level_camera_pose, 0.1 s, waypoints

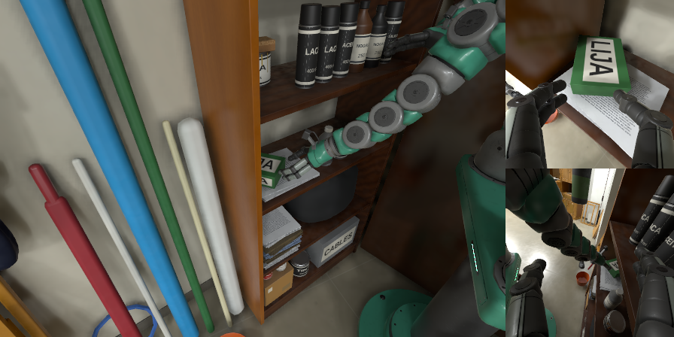R 428 201 725, -76 30 -58, -64 -22 73, 126, tips 0 -75 146, 12 74 147, -12 74 147. L 96 495 658, -72 62 30, 37 -3 93, 69, tips 0 44 145, 12 -42 147, -12 -42 147. Camera 950, -2 61 79, 100 4 0
R607550431424530442436478573126t500500500i500500500m500500500 L524624414428562530537497593069t500500500i500500500m500500500

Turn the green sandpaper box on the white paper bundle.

L525622418427562529535497594110t500522500i500476500m500476500
